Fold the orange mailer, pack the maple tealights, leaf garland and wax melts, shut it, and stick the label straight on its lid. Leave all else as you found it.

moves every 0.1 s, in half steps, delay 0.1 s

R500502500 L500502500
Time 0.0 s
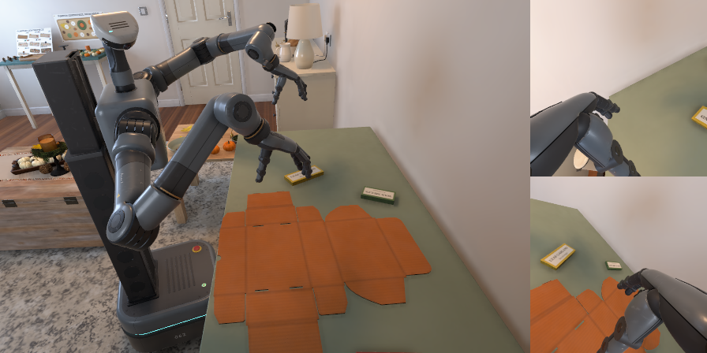C532 R505609425501600500595499532096t517487622i529606624m506607625r482607621e418620388 L517600542501600499405500469096t517513622i529394623m506393625r482393621e432565600

R500498500 L500498500
R500486500e504478499 L500486500e499480498
R500470500e504462499 L498470501e499462498
R498458501e506452498 L497458500e499452498
R498452501e509450498 L497452500e499452496
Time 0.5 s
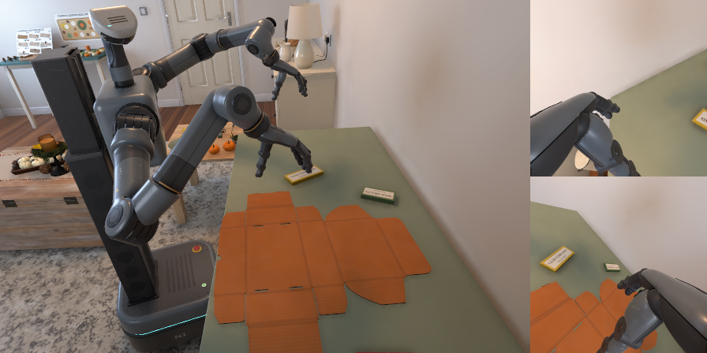C532 R505604425501600500595499532096t517487622i529606624m506607625r482607621e419616388 L517595542501600499405500469096t517513622i529394623m506393625r482393621e432562600

R500454500e509450498 L500454500e500452497
R500458500e506450498 L500458500e500452497
R500464500e504454499 L500462500e499456498
R500464500e504456499 L500462500e499456498
R500462500e504454499 L500462500e499456498
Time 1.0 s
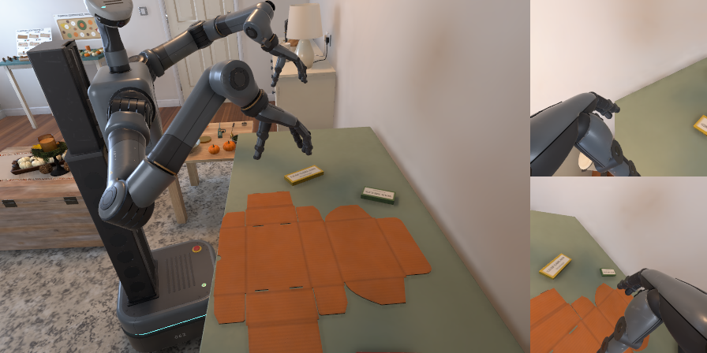C532 R505591425501600500595499532096t517487622i529606624m506607625r482607621e419604387 L517582542501600499405500469096t517513622i529394623m506393625r482393621e432550599

R500462500e504452499 L500462500e499456498
R500468500e502456499 L500470500e500458500
R498482501e497468500 L500482500e500466500
hold
hold
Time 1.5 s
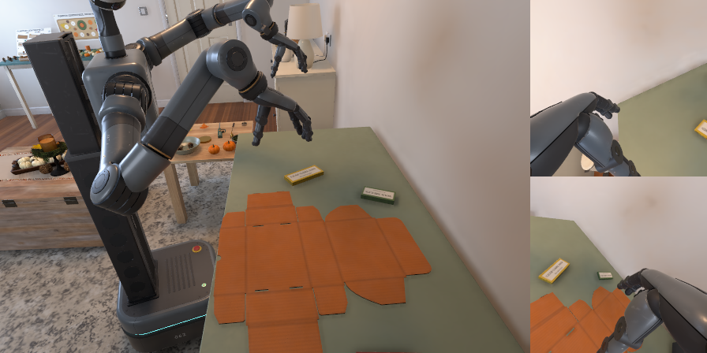C532 R504583425501600500595499532096t517487622i529606623m506607625r482607621e419594388 L517574542501600499405500469096t517513622i529394623m506393625r482393621e432540600

R502502499
hold
hold
B499500502
B495500508
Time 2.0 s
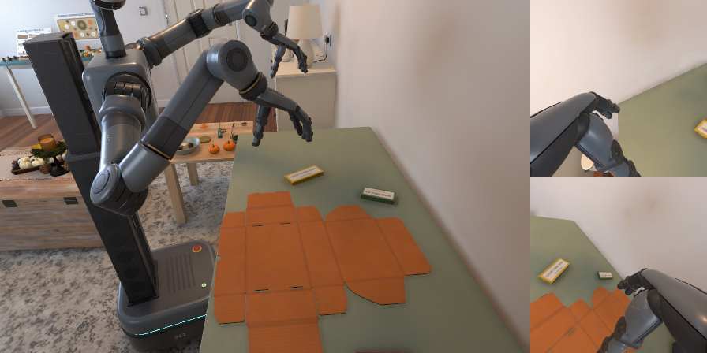C532 R505583425501600500595499532096t517487622i529606623m506607625r482607621e418594388 L517574542501600499405500469096t517513622i529394623m506393625r482393621e432540600

B489500517
L496500501 B483500527
R495498504 L492498503 B477499536
B472499545
B467498552
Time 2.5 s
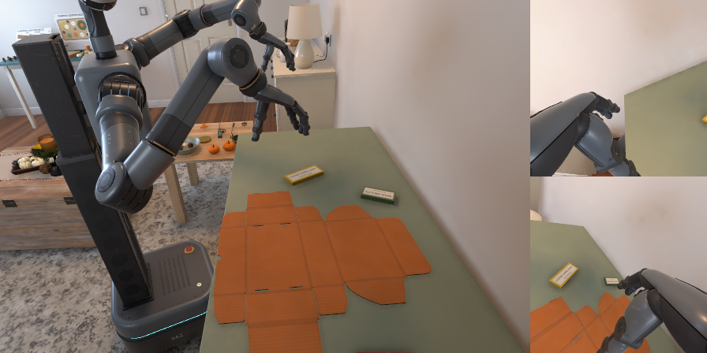C532 R503583435501600500592499540096t517487622i529606623m506607625r482607621e420594389 L505574553501600499408500460096t517513622i529394623m506393625r482393621e417540602

L498502501 B462498558
B458498564
R497502499 B455497568
B452497574
L498502501 B450496577
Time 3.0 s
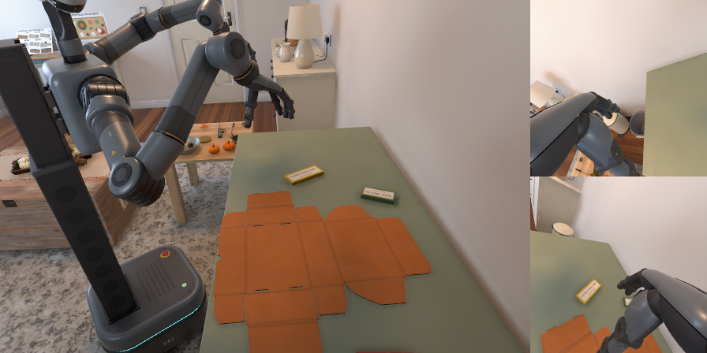C532 R495583460501600500579499561096t517487622i529606623m506607625r482607621e425594394 L468574574501600499421500439096t517513622i529394623m506393625r482393621e374540601

R500502500 B448496579
B448496579
B448496578
B449496578
B450496576
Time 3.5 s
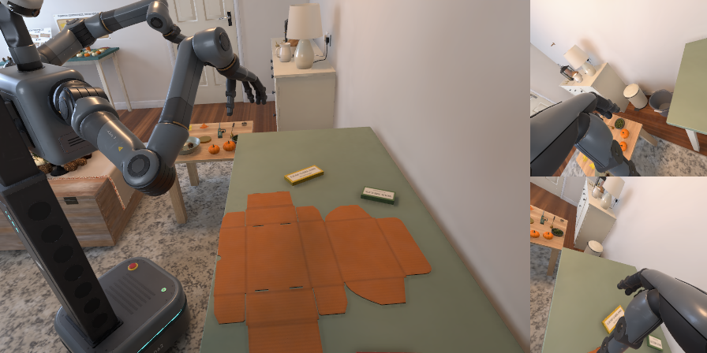C532 R476583486501600501557499582096t517487622i529606623m506607625r482607621e430594403 L416574587501600500443500418096t517513622i529394623m506393625r482393621e318540584

B452496572
B455497568
B458497562
B462497556
R502502499 B467498550
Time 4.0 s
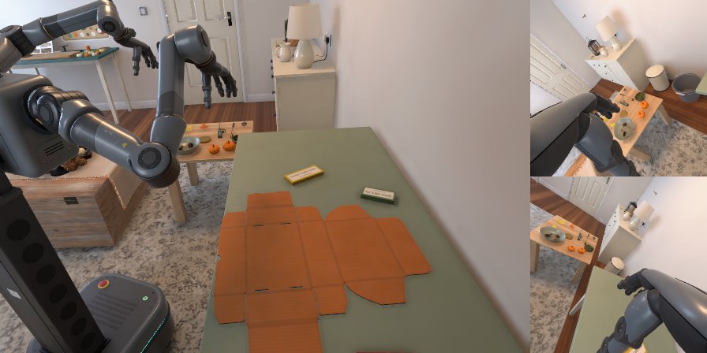C532 R454583504500600501533499594096t517487622i529606623m506607625r482607621e431594412 L369574585501600500466500406096t517513622i529394623m506393625r482393621e275540556

L502502501 B473498540
R502504501 B478499532
R504506501 L506504502 B483499525
B489499516
R503504499 B495499508
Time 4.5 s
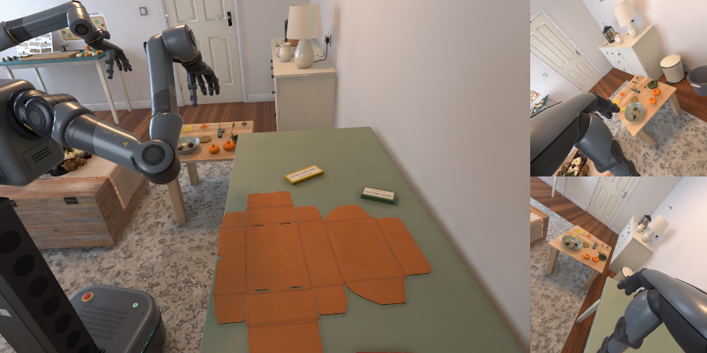C532 R441583509500600501520499598096t517487622i529606623m506607625r482607621e431594416 L347574579501600500479500402096t517513622i529394623m506393625r482393621e255540535

B499499499
B501499491
L502502501 B501499482
B500499472
R501500496 L503500497 B500499463
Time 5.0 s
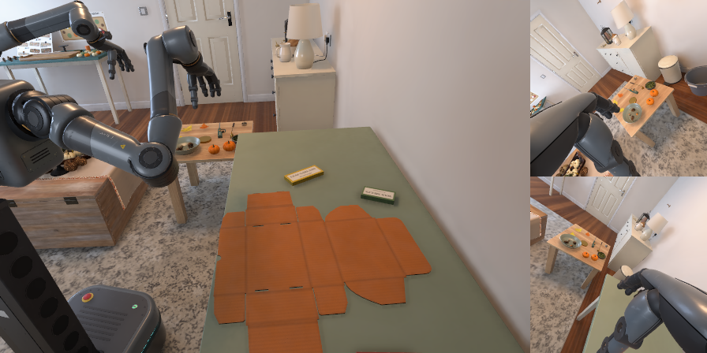C532 R445583503500600501525499597096t517487622i529606623m506607625r482607621e430594410 L354574577501600500475500403096t517513622i529394623m506393625r482393621e259540536

B500499454
L503502497 B500499447
R501504498 B500499441
L500502498 B500499435
B499499430
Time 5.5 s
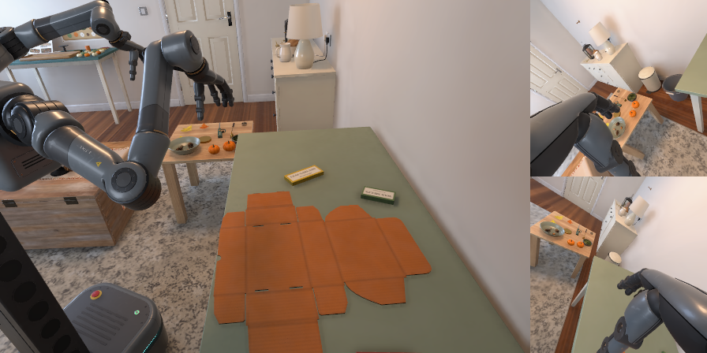C532 R456583476500600501542499591096t517487622i529606623m506607625r482607621e425594391 L380574566501600500458500409096t517513622i529394623m506393625r482393621e276540542

R500502498 B499499425
L500502498 B500499421
B500499419
B499499419
B499499420
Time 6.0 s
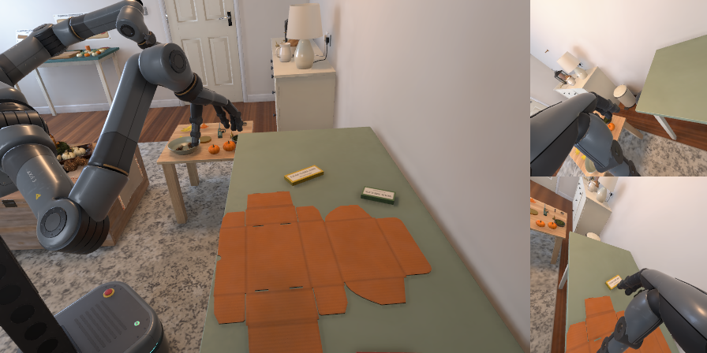C532 R463583431501600501567499575096t517487622i529606623m506607625r482607621e408594359 L416574539501600500433500426096t517513622i529394623m506393625r482393621e310540547

B499499419
B499499422
B499499424
B499499429
B499499434
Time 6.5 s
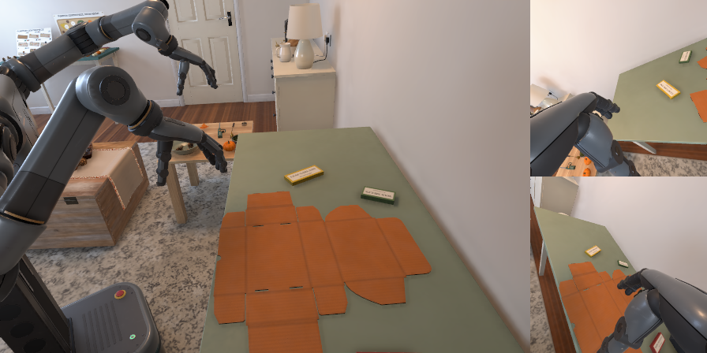C532 R456583386501600500586499552096t517487622i529606623m506607625r482607621e383594333 L443574503501600499414500449096t517513622i529394623m506393625r482393621e344540541

B499498440
B499498447
L499502503 B499498455
R499502503 B499498462
B499498471
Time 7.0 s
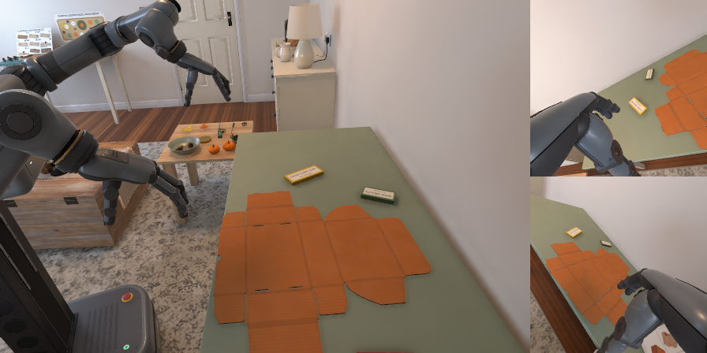C532 R443583357501600500594499533096t517487622i529606623m506607625r482607621e359594319 L455574474501600499405500467096t517513622i529394623m506393625r482393621e367540531

B499498480
R502502503 L498502504 B499498489
B501498493
B509498486
R501502502 B521498471
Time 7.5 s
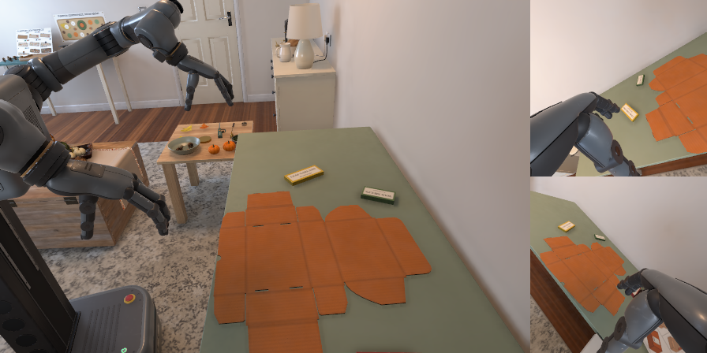C532 R438583347501600500597499525096t517487622i529606623m506607625r482607621e350594315 L458574463501600499403501475096t517513622i529394623m506393625r482393621e378540526

R505506496 L506506495 B532497459
B541497454
B545497450
B545497449
B540498453
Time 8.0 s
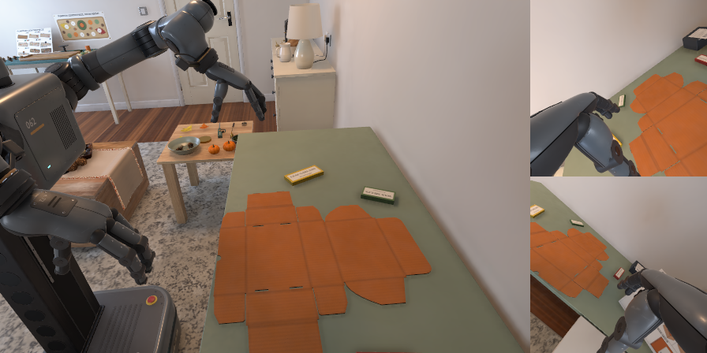C532 R439583327501600500600499506096t517487622i529606623m506607625r482607621e346594313 L482574436500600499400500494096t517513622i529394623m506393625r482393621e409540516

B532499463
B521499478
hold
R496498507 L495498509
hold
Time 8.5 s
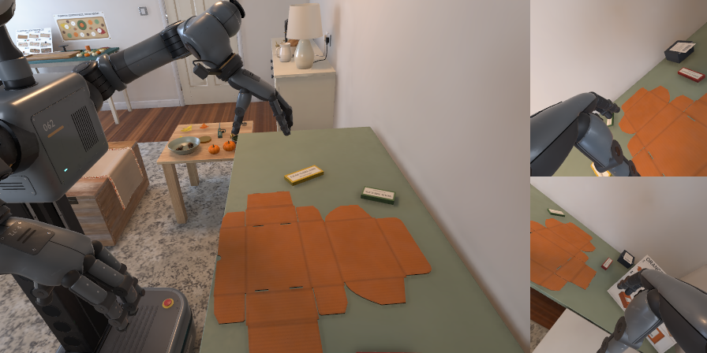C532 R440584315501600500600499496096t517487622i529606623m506607625r482607621e345594312 L494575420500600500400500505096t517513622i529394623m506393625r482393621e434540504

hold
hold
hold
R500502500
hold
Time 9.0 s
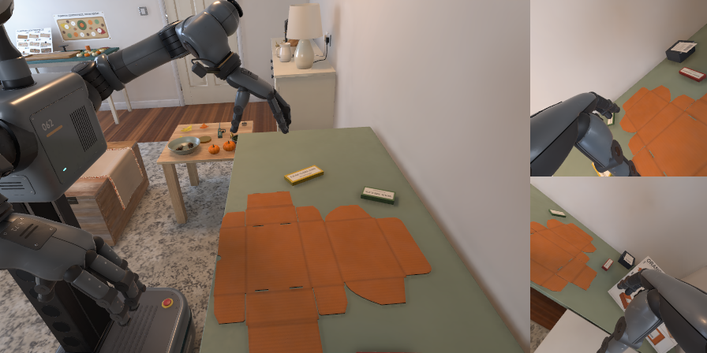C532 R439583316501600500600499496096t517487622i529606623m506607625r482607621e345594312 L493574420500600499400500505096t517513622i529394623m506393625r482393621e434540505

hold
hold
E502500
E517501
E545502
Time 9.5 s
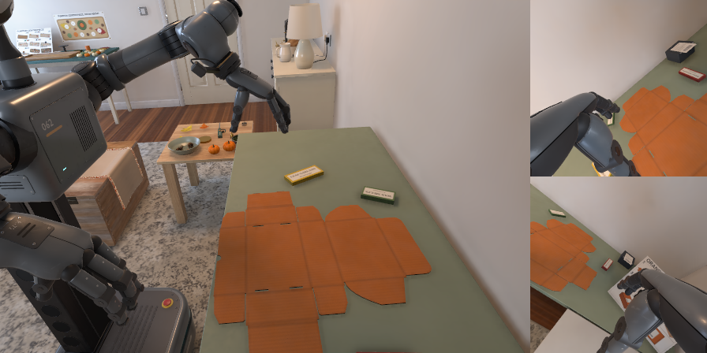C532 R439583316501600500600499495096t517487622i529606623m506607625r482607621e345594312 L493574420500600499400500505096t517513622i529394623m506393625r482393621e434540505

E579503
E608504
E627504
E631504
E621504
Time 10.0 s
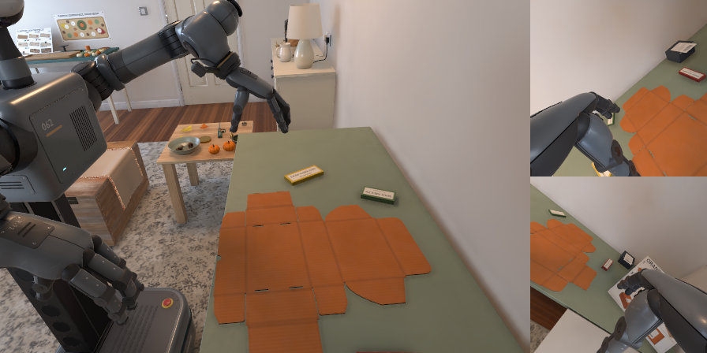C532 R439583316501600500600499495096t517487622i529606623m506607625r482607621e345594312 L493574421500600499400500505096t517513622i529394623m506393625r482393621e434540505

E596503
E561502
hold
hold
hold
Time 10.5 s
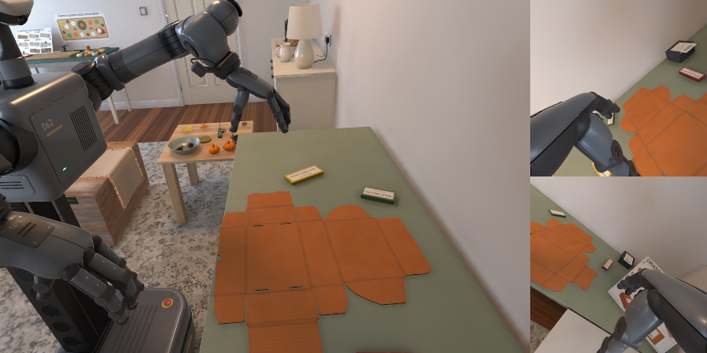C532 R439583316501600500600499496096t517487622i529606623m506607625r482607621e345594312 L493574421500600499400500505096t517513622i529394623m506393625r482393621e434540505

hold
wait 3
L498504498498500500500
L493508491494500503500
L486512481487500507500
L477518470477500512500e501508506
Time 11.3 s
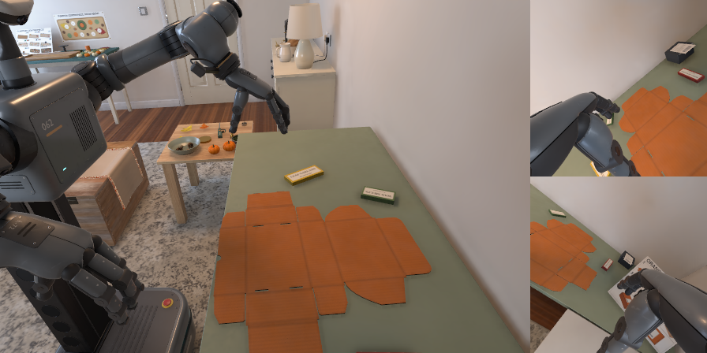C532 R439583316501600500600499496096t517487622i529606623m506607625r482607621e345594312 L492575420499600497400500505096t517513622i529394623m506393625r482393621e434540505

L468522459468500519500e501510510
L459520450458498524500e503518512
L448516441451494531500e503526514
L442508437443492539500e502530518
L438494434436488548500e502536520
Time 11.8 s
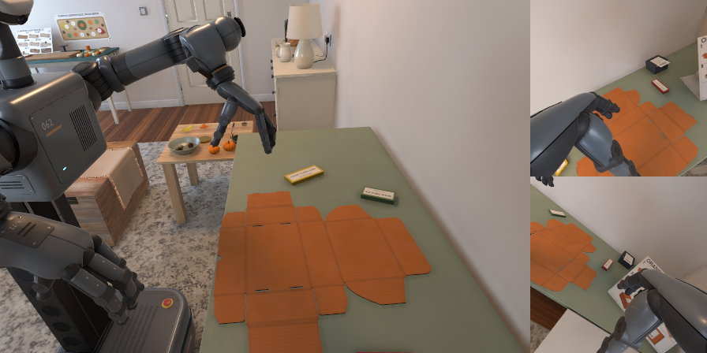C532 R439583316501600500600499496096t517487622i529606623m506607625r482607621e345594312 L480579404478589460403478506096t517513622i529394623m506393625r482393621e435547509

L438478436431482557500e500540524
L440462443428476567500e498540524
L452446454427470577500e495544531
L471432469426464587500e493548531
L497424486425460599500e491554531
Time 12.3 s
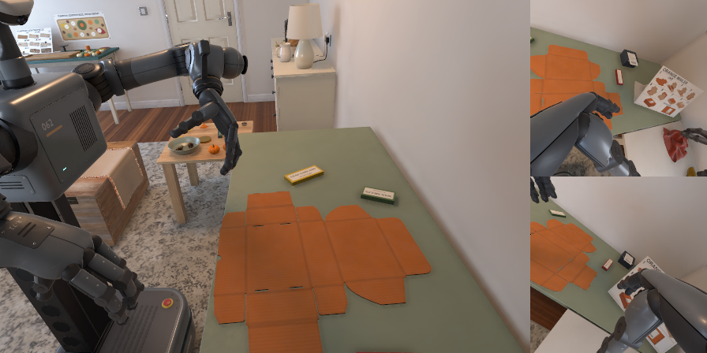C532 R439583316501600500600499496096t517487622i529606623m506607625r482607621e345594312 L465569388457531415424437515096t517513622i529394623m506393625r482393621e434557514

L525426506426456607500e489556529
L555432527426454615500e485556530
L584440544425452624500e484548526
L612458560426448629500
L627490574428448633500
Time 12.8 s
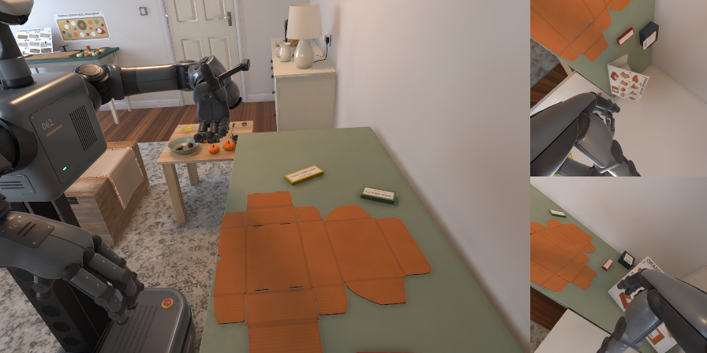C532 R439583316501600500600499496096t517487622i529606623m506607625r482607621e345594312 L478546392514446417495416554096t517513622i529394623m506393625r482393621e431571522

L627530587428448635500
L613572594430448635500e487536509
L591610594434448633500e485538509
L562640587440448630500
L534652581445446626500
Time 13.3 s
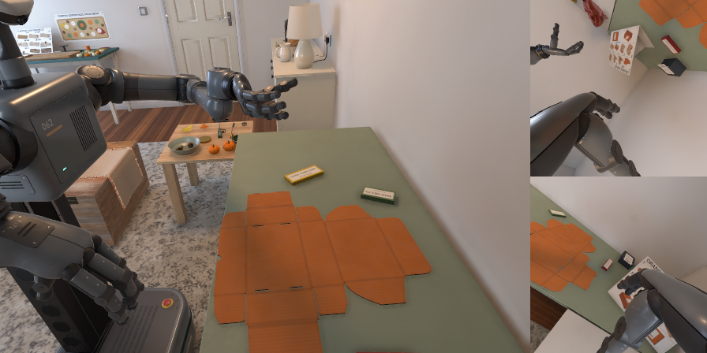C532 R439583316501600500600499496096t517487622i529606623m506607625r482607621e345594312 L512559417597489478522492597096t517513622i529394623m506393625r482393621e427583525

L513642577452444615500
L503620576459440602500e495502507
L497596575464438590500e501490506
L486578570471438579500e502488504
L478568560476440570500e502492502
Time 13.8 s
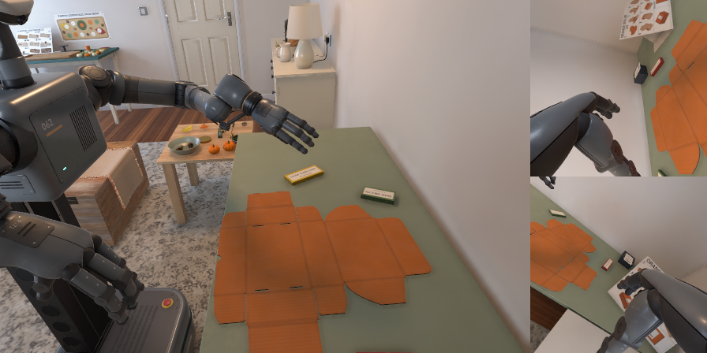C532 R439583316501600500600499496096t517487622i529606623m506607625r482607621e345594312 L515597440562578508454527585096t517513622i529394623m506393625r482393621e424588528

L471558551482444562500e502492500
L466546543485450554500e502494500
L465536537488458545500e502492502
L469530531494464539500e502492502
L474522523497470530500e504492498
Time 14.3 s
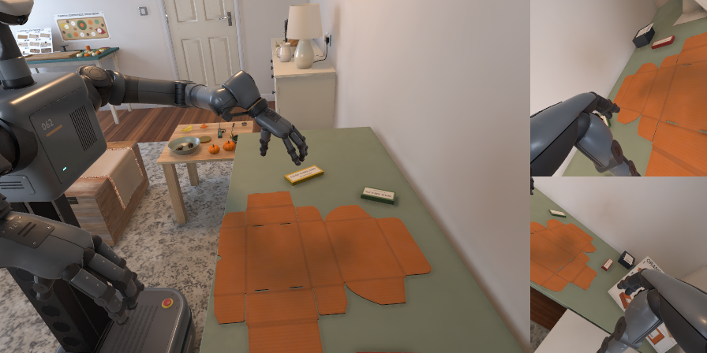C532 R439583316501600500600499496096t517487622i529606623m506607625r482607621e345594312 L504613453505599509412500547096t517513622i529394623m506393625r482393621e423588529

L479516516498478524500e504494498
L485512511498484516500e502496500
L491506507499492508500e502494500
L496504502500498504500
hold
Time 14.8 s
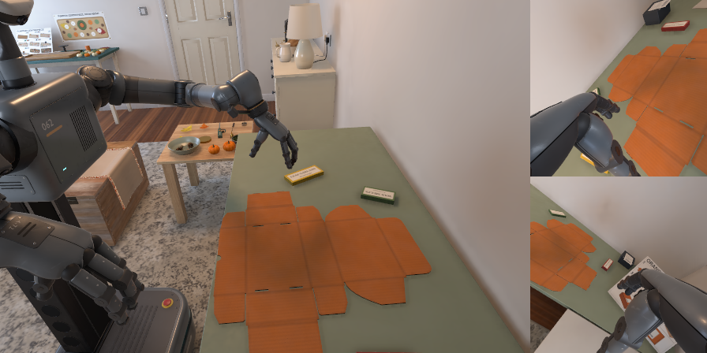C532 R439583316501600500600499495096t517487622i529606623m506607625r482607621e345594312 L498616458484599505406483529096t517513622i529394623m506393625r482393621e423588529

hold
hold
hold
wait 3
R538530515500496502500t500505501i499495501m500494500r500495500 L506514499t500495501i499505501m500506500r501506500
R575558527498492504500t500511502i499489501m500489500r501489500 L512526501t500489502i499511501m500511500r501511500
